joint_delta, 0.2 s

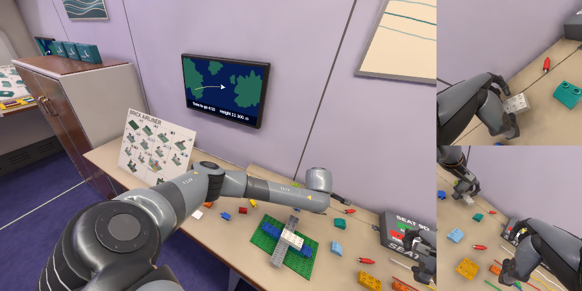R joints 35 48 -41 115 34 -76 47, 596 -141 901, 0 0 -100, 98 18 0, 25, tips 17 18 107, 27 75 108, 6 44 74, -13 40 66. L joints 55 35 -67 75 30 -61 72, 711 118 797, 0 0 -100, -99 -16 0, 24, tips 17 -19 108, 26 -74 109, 6 -44 74, -13 -40 66. Torso joints 621. Base. Head 45 35. Camera 113 62 1393, 58 58 -57, 71 -71 0

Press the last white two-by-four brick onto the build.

R500500500500500500500499t500500500i500500500m500500500r500500499 L496495498492493508503494t500496500i499505500m500500500r500500499 B500500500
